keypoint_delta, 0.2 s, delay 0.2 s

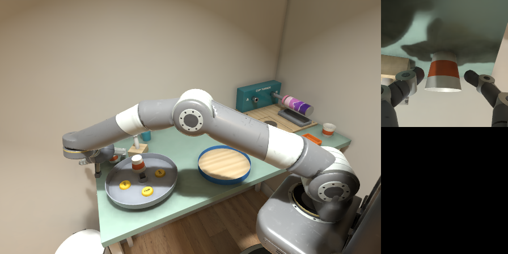R -380 574 736, -3 71 70, -100 0 -3, 64, tips 0 -45 176, 30 125 157, 0 42 178, -30 125 157. Base. Camera 614, -3 52 85, 100 5 0

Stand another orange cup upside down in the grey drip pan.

R500500500477500499522500500t500512500i500500500m500488500r500500500 B500500500
